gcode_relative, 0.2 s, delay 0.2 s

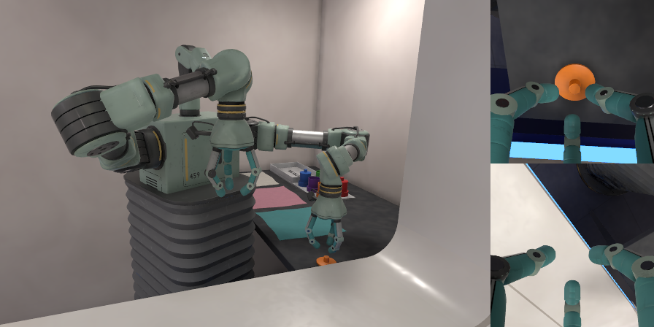R 382 -133 1169, 0 0 -100, 0 100 0, 39, tips 0 -28 146, 24 14 146, -24 14 146. L 423 181 943, -1 0 -100, -18 98 0, 32, tips 0 24 147, 21 -12 147, -21 -12 146. Base. Camera 919 -583 1396, -72 65 -24, 67 74 1

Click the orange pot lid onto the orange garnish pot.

T2 G91 G1 X-0.4 Y0.1 Z-0.4 A0.0 B0.0 C0.0 S32.5
